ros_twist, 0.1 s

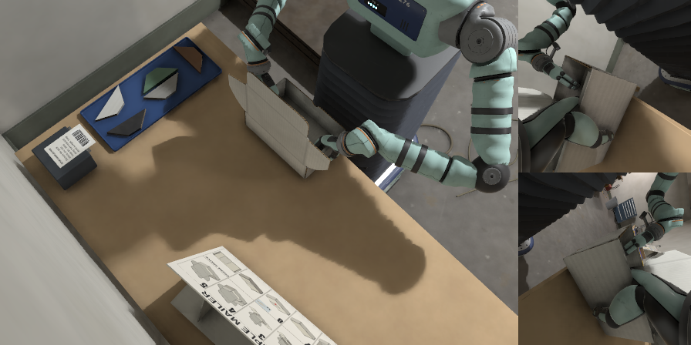R 378 -150 819, 39 0 -92, 7 100 3, 4, tips 12 30 103, 18 47 103, 4 48 104. L 385 85 821, 37 7 -93, 12 98 13, 5, tips 11 -37 104, 18 -55 105, 4 -54 104. Base. Camera 978 390 2194, -30 -27 -92, -69 73 1

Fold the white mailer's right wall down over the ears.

right_twist: {linear: {x: 0.000, y: 0.000, z: 0.000}, angular: {x: 0.00, y: 0.00, z: 0.00}}
right_gripper: {position: 0.000}
right_thumb: {thumb_x: 0.000, thumb_y: 0.000, thumb_z: 0.000}
right_index: {index_x: 0.000, index_y: 0.000, index_z: 0.000}
right_middle: {middle_x: 0.000, middle_y: 0.000, middle_z: 0.000}
left_twist: {linear: {x: 0.000, y: 0.000, z: 0.000}, angular: {x: 0.00, y: 0.00, z: 0.00}}
left_gripper: {position: 0.000}
left_thumb: {thumb_x: 0.000, thumb_y: 0.000, thumb_z: 0.000}
left_index: {index_x: 0.000, index_y: 0.000, index_z: 0.000}
left_middle: {middle_x: 0.000, middle_y: 0.000, middle_z: 0.000}
cmd_vel: {linear: {x: 0.000, y: 0.000}, angular: {z: 0.00}}
